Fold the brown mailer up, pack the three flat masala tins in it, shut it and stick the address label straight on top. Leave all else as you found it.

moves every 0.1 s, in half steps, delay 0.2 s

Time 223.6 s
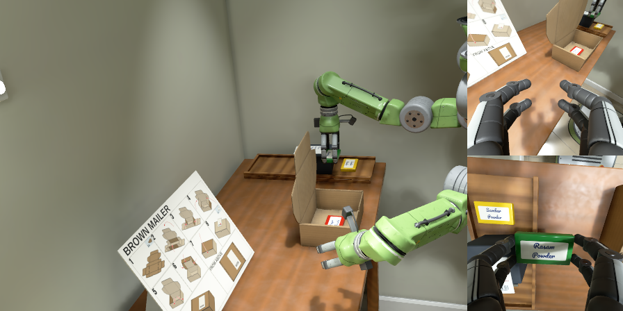C522 R566680681500600500476500403090t518447647i518553647m482550647r482444647e630638642 L544672516472557577594500535045t519531646i518469646m482469646r482531647e621640517

R517508394499500497500
R516506396497500496500
R512508396497500496500
R506510398497500496500
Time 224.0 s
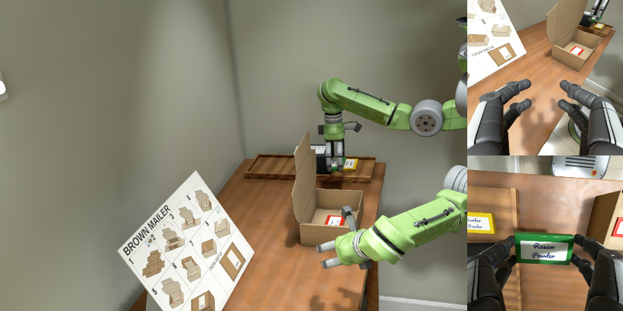C522 R569682660502600500477500403090t518447647i518553647m482550647r482444647e637639633 L544672516472557577594500534045t519531646i518469646m482469646r482531647e621640517

R496506402
R485502401
R476500401499500502500
R469498402
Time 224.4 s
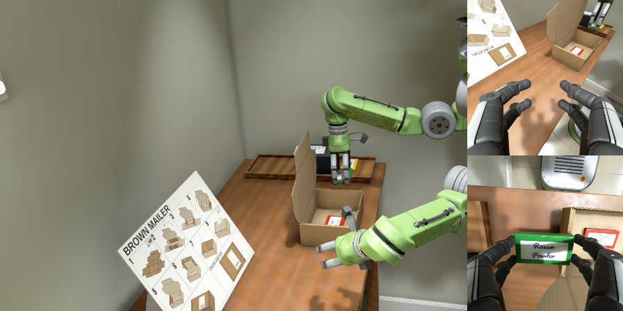C522 R568683638504600499477500403090t518447647i518553647m482550647r482444647e640638625 L544672516472557577594500534045t519531646i518469646m482469646r482531647e621640517

R465498404498500504500
R466502407500500504500
R469520415500500504500
R473544428
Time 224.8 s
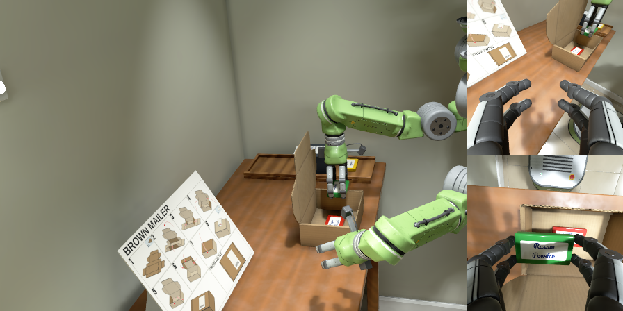C522 R562683620502600500477500403090t518447647i518553647m482550647r482444647e637637621 L544672516472557577594500535045t519531646i518469646m482469646r482531647e621640517

R480572459
R488584487
R496562500
R501530503
